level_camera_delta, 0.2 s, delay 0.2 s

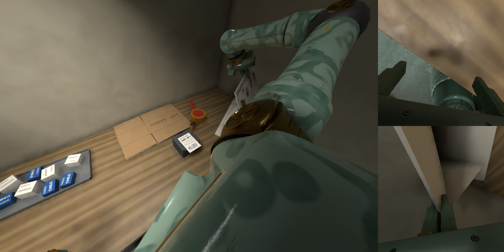R 292 273 624, 62 76 21, -76 50 41, 3. L -379 529 -62, 0 100 0, 50 0 87, 110. Base. Head -60 45. Camera 623, 0 71 71, 100 0 0

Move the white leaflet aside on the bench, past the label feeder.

R488501544499464499497 L500500500 B500500500
